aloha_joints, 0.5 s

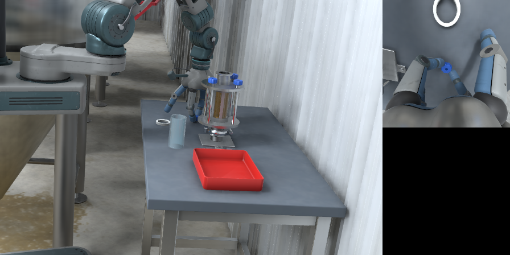R joints 19 -39 38 113 0 29 -26, 555 72 26, 0 1 -100, 69 72 0, 21, tips 0 -19 158, 101 0 154, 0 22 157, -101 0 154. Torso joints 586. Camera -151 -1603 577, 36 88 -31, 93 -35 10
[0.333, -0.684, 0.668, 1.969, -0.006, 0.503, -0.450, 0.13, 0.000, -0.019, 0.158, 0.101, 0.000, 0.154, 0.000, 0.022, 0.157, -0.101, 0.000, 0.154, 0.586]

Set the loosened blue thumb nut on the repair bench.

[0.332, -0.684, 0.669, 1.968, -0.006, 0.503, -0.450, 0.26, 0.000, -0.030, 0.158, 0.117, 0.000, 0.145, 0.000, 0.030, 0.157, -0.117, 0.000, 0.145, 0.586]
